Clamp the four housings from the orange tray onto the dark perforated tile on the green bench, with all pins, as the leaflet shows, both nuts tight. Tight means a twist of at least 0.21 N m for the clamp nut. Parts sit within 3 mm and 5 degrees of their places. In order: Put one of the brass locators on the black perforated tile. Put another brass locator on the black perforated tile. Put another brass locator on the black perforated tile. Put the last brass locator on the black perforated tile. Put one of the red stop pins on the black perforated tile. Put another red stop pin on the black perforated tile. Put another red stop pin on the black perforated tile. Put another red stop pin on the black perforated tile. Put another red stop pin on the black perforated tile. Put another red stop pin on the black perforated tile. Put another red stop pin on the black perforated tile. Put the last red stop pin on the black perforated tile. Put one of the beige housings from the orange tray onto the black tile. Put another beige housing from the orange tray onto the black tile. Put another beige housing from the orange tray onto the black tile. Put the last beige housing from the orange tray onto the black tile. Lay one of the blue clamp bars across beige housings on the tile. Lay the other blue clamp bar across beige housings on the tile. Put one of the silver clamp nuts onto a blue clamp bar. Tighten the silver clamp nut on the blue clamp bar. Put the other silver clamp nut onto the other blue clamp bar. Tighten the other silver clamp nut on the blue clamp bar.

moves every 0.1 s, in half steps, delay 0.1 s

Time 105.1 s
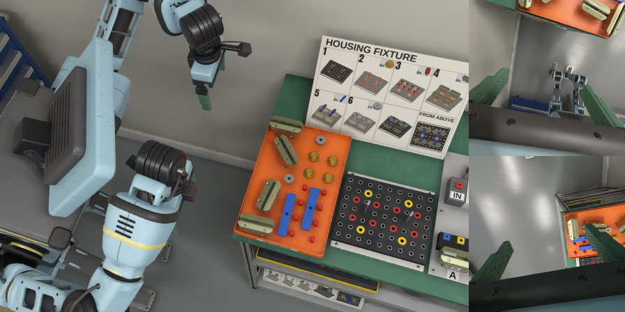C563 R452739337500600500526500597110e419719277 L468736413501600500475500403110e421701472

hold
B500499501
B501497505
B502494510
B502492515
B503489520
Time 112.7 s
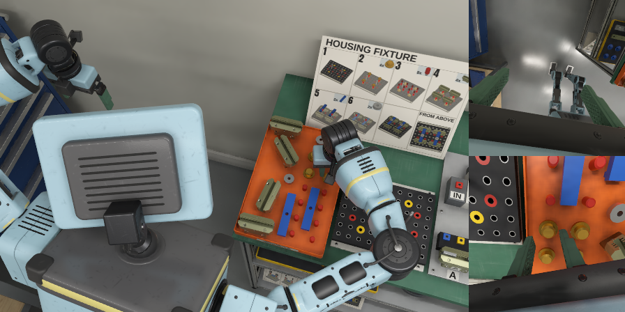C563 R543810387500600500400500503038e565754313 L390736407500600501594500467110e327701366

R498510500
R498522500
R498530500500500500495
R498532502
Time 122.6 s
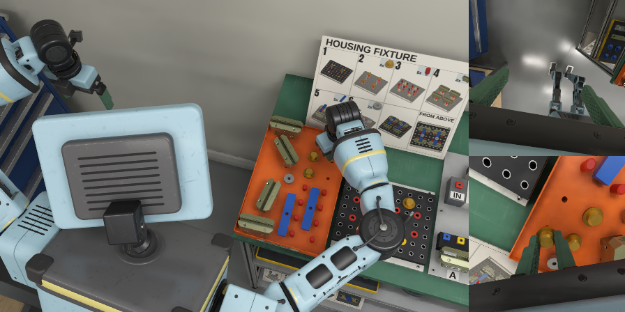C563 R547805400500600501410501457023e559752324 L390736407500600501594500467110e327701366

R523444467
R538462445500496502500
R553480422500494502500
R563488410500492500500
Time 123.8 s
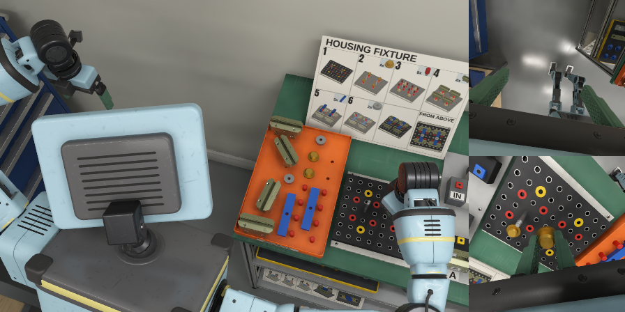C563 R583795347500600500417500445023e572754272 L390736407500600501594500467110e327701366

R535570448
R518574474500498500500
R507558491
R502536498
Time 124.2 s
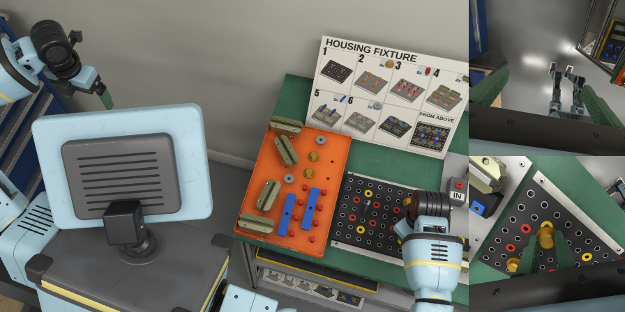C563 R588810339500600500418500443023e571757265 L390736407500600501594500467110e327701366

R500516500
hold
hold
hold
R498500502502500500500
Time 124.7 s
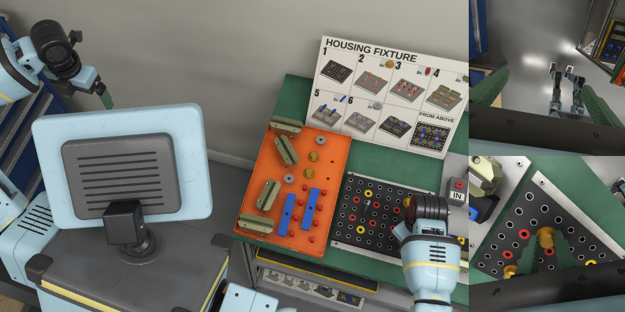C563 R588812339500600500418500443023e571757264 L390736407500600501594500467110e327701366

R498504502
R498506500
R500508500
R500510500
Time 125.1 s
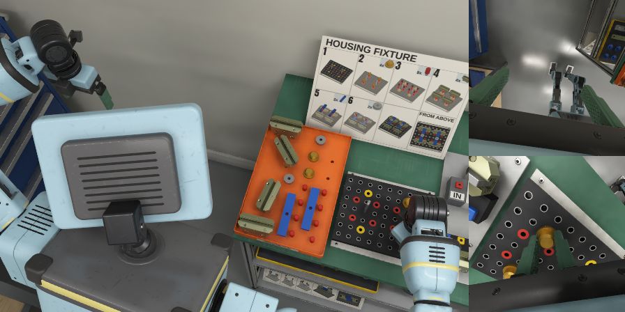C563 R588813339500600501418500443023e571757264 L390736407500600501594500467110e327701366

R500510500
R500508500
R500508500
R500508500
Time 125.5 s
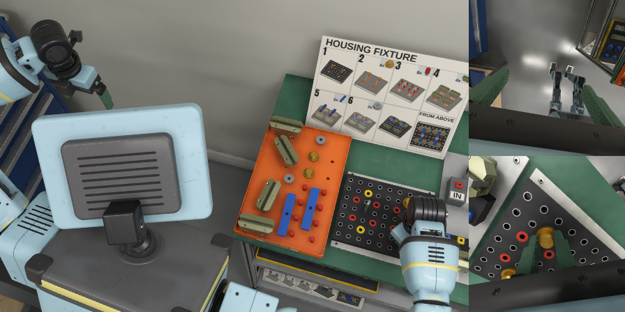C563 R588816339500600501418500443023e571758264 L390736407500600501594500467110e327701366

R500508500
hold
hold
R500502500500500500514
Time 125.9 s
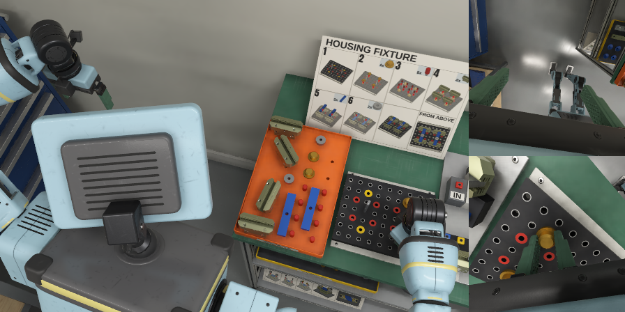C563 R588816339500600501418500443023e571758264 L390736407500600501594500467110e327701366

R500502500500500500510
hold
hold
R500498500
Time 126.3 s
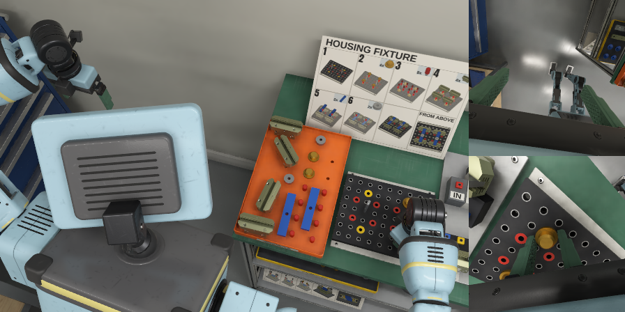C563 R588817339500600501418500443033e571758264 L390736407500600501594500467110e327701366

R500484500
R500464500
R500436500
R498414502
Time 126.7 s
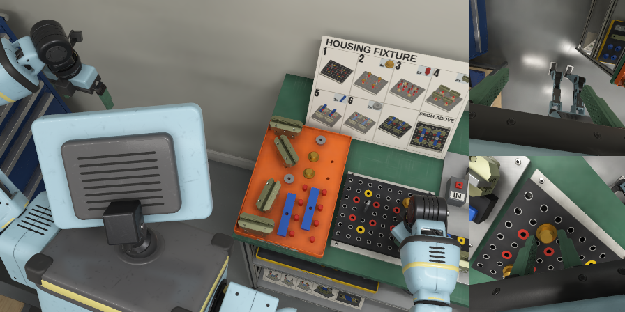C563 R588809339500600501418500443033e571757264 L390736407500600501594500467110e327701366

R488414511
R475428523500498500500
R456456540
R438486554500496500500e504486547 Le500502500
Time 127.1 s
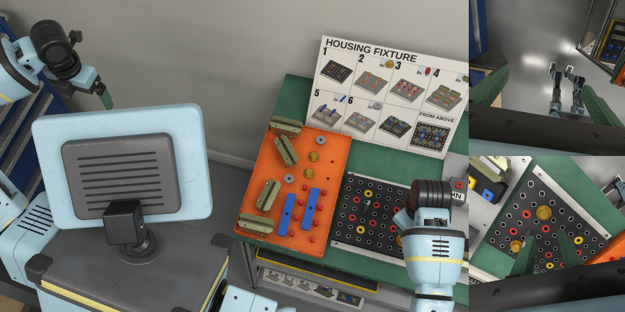C563 R583793344500600501418501442033e571755269 L390736407500600501594500467110e327701366

R424504566500494500500e504486557
R417510574500494500503e503490567
R413514575e500492577
R413514575500496500500e495488580
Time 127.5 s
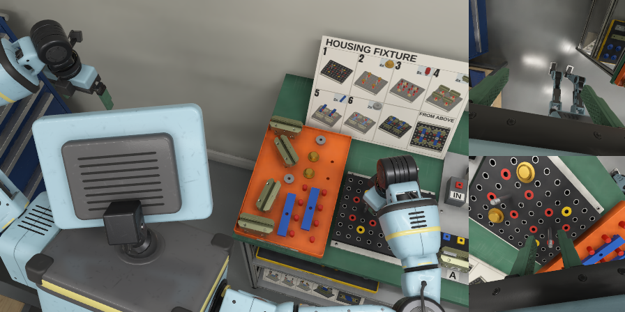C563 R565795360500600501421501439033e572752284 L390736407500600501594500467110e327701366

R411514575500494500500
R413512575500494502500
R415512575500494502500
R415514573500494500500e472494589
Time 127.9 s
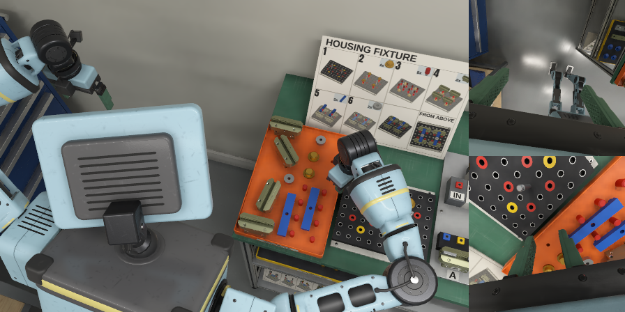C563 R546798376500600500423500436036e568751304 L390736407500600501594500467110e327701366

R420518568500494500500e469494583
R429526559
R450544544502498500500
R468554528502498500500
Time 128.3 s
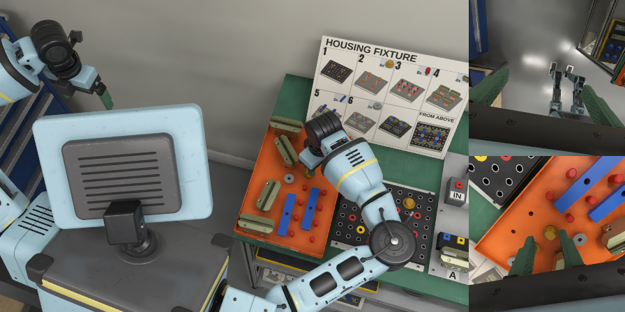C563 R531804389500600500425500433036e562752319 L390736407500600501594500467110e327701366

R486550514
R495534505
R498516500
hold
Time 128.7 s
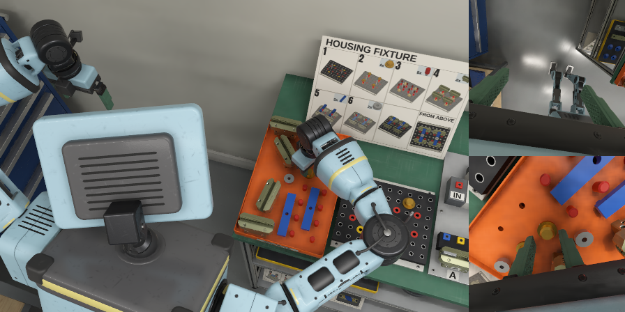C563 R529812391500600500426500433036e561755322 L390736407500600501594500467110e327701366

R500500500
hold
R502504500500498500497
R500514500
R500526498
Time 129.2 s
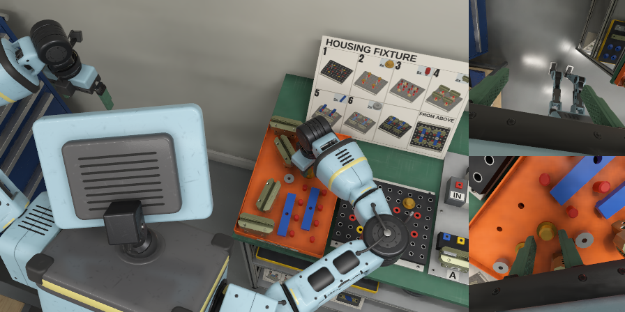C563 R529813391500600500426500432033e561756322 L390736407500600501594500467110e327701366

R500524498
R502516500
R500508500
hold
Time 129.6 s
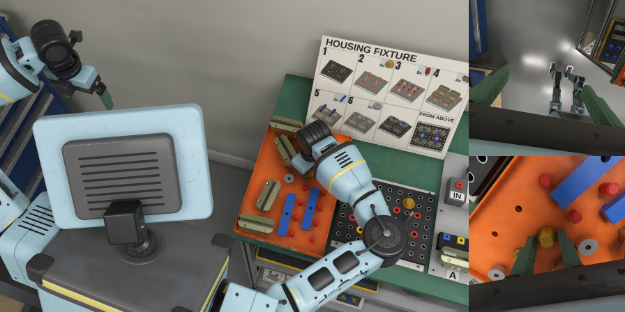C563 R529817391500600500426500432033e561758322 L390736407500600501594500467110e327701366

R500500500
R500500500500500500467
hold
R500500500
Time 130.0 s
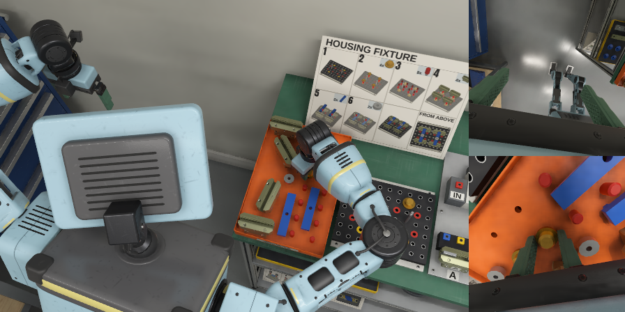C563 R529817391500600500426500432023e561758322 L390736407500600501594500467110e327701366

hold
hold
hold
R500488500e500488500
R500474500e500484500
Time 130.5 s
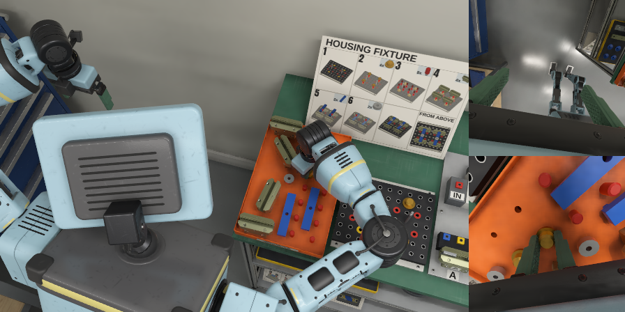C563 R529817391500600500426500432023e561757322 L390736407500600501594500467110e327701366

R500458500e500480498
R502452498e500480498
R517456494e506482489
R536468487500498500500e511488479
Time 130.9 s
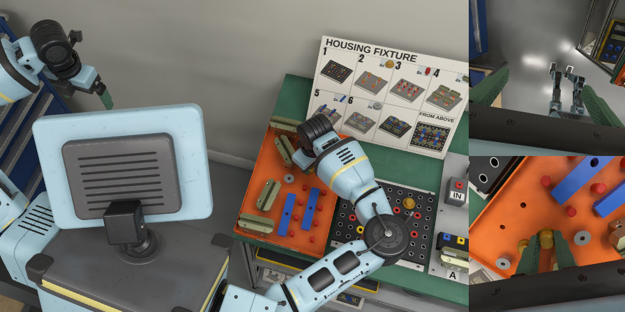C563 R530808391500600500426500432023e561753320 L390736407500600501594500467110e327702366

R562480476500496500500e519494462
R583492467500494500500e525500447
R598498459500492500500e526502439
R607498456500492500500e525504435
